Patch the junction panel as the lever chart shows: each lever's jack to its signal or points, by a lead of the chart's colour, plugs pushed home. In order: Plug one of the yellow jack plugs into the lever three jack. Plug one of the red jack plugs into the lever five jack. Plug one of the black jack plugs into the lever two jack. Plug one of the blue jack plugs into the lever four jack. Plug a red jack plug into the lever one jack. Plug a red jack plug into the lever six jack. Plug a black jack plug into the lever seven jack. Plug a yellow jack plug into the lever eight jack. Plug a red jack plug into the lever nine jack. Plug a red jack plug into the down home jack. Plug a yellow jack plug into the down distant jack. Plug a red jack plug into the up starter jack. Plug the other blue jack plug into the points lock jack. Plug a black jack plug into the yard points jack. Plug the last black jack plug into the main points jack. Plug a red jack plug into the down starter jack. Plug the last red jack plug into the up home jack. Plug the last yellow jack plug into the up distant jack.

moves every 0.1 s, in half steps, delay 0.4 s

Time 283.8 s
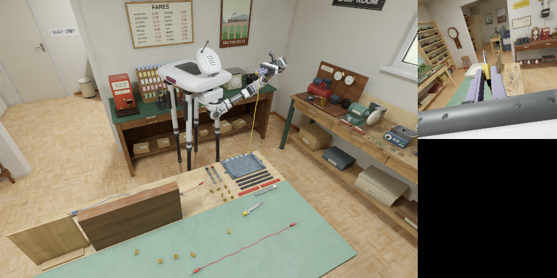C537 R575619573423506436436500577013e592684663

B489454501
B489455502
B490456502
B490457501
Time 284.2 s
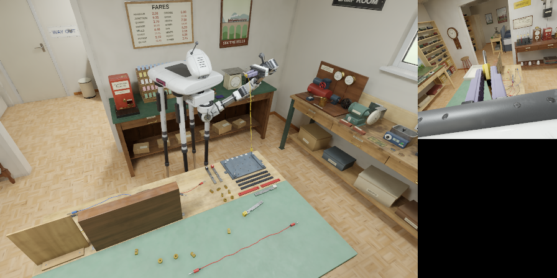C537 R558619564423506436436500577013e574684653

B490458501
B490459502
B491460502
B491461501
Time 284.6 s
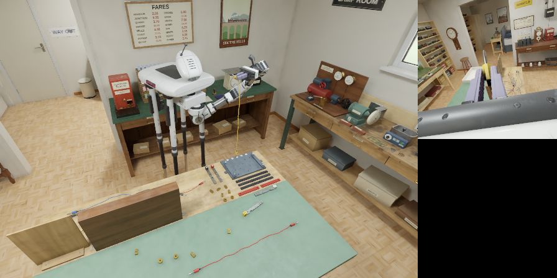C537 R542619555424506436436500576013e557684644

B491463501
B492464501
B492466502
B492467502
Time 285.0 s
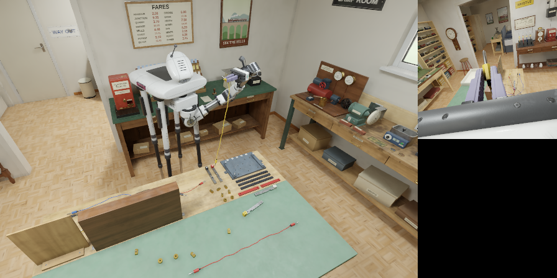C537 R527619546424506435435500576013e542684636

B493468501
B493470501
B493472501
B494474501
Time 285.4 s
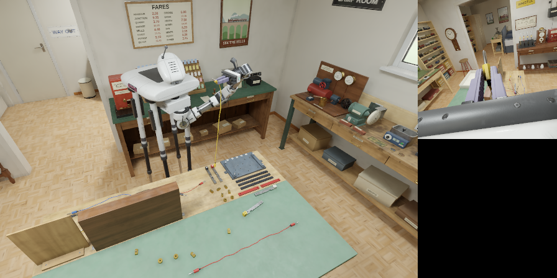C537 R514619539424506435435500576013e528684628

B494475501
B495477501
B495479501
B496481500
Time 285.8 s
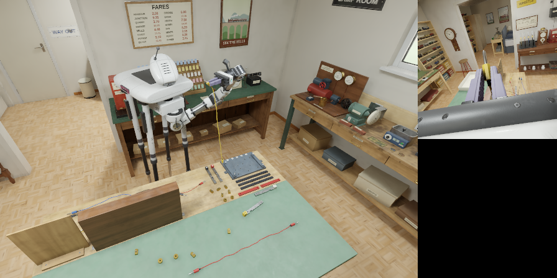C537 R503619532424506435435500576013e517684622

B496483500
B496485501
B497487501
B497489500
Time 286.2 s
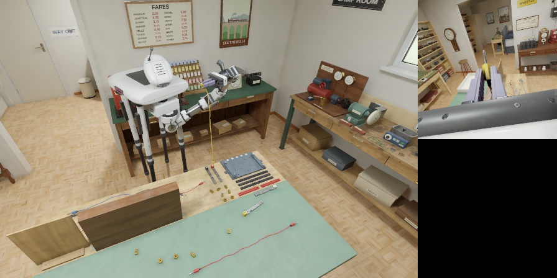C537 R495619528425506435434500575013e508684617

B498491500
B498493500
B499495500
hold
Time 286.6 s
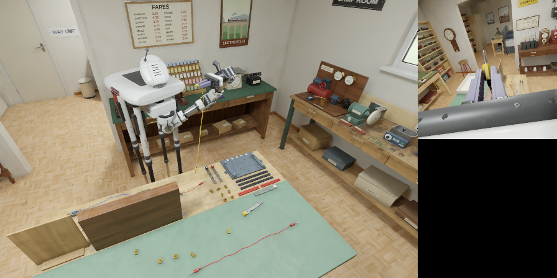C537 R490619525425506434434500575013e503684614

hold
hold
hold
hold
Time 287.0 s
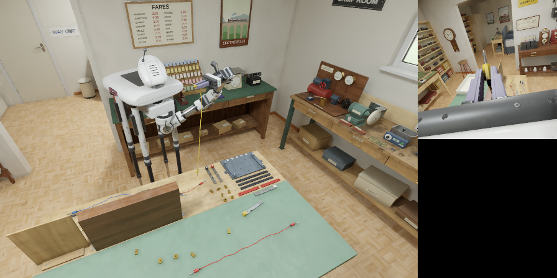C537 R488619523425506434434500575013e500684612

hold
hold
hold
hold
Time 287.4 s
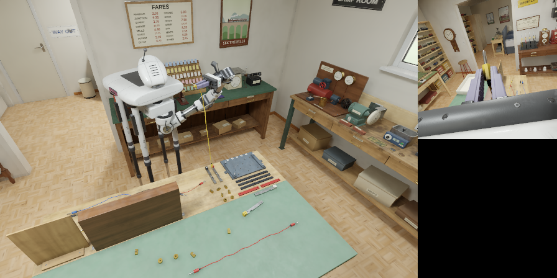C537 R488619523425506434434500575013e500684612

hold
hold
hold
hold
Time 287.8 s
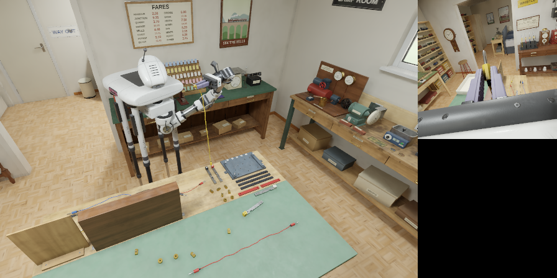C537 R488619523425506434434500575013e500684612

hold
hold
hold
hold
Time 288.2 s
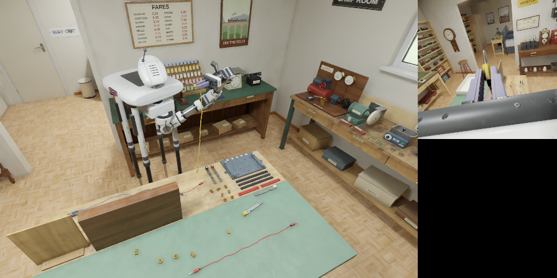C537 R488619523425506434434500575013e500684612

R494500487500498500500
R487500473499494502500
R480500464499492502500
R480502461499490502500
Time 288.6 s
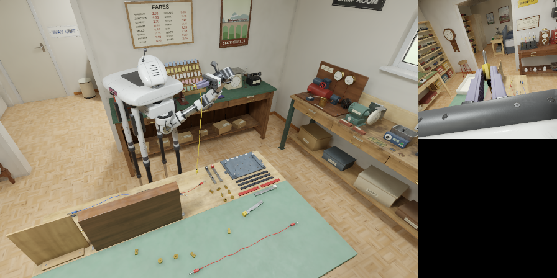C537 R488619523425506434434500575013e500684612

R479504458499490502500
R479504458499492502500
R479506458497492501500e508510488
R479510458497490501500e509514489
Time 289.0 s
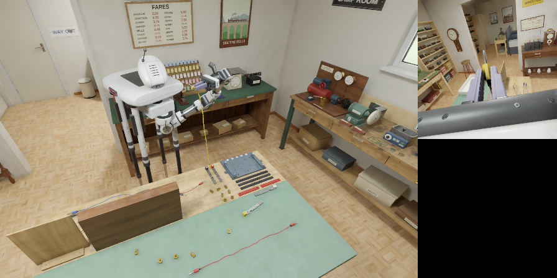C537 R485619517427506431431500573013e500683612

R479514458499490502500e505506496
R479518458499490502500
R476524459497492501500
R479530458497492501500
